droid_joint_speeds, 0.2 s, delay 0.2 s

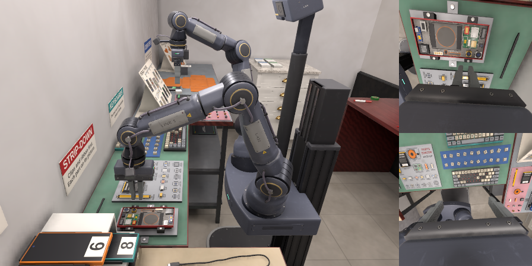R joints -12 11 16 63 -23 114 20, 395 -206 325, 0 0 -100, 0 -100 0, 110. L joints -22 30 -29 84 -6 68 88, 508 246 58, 0 0 -100, 100 -1 0, 12. Torso joints 373. Base. Camera 355 907 604, -5 -90 -44, -100 4 3

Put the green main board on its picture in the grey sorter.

[0.00, 0.00, 0.00, 0.00, 0.00, 0.00, 0.00, 0.00, 0.18, 0.01, -0.02, -0.08, 0.03, 0.01, -0.20, 0.89, 0.000, 0.000, 0.000, 0.00]
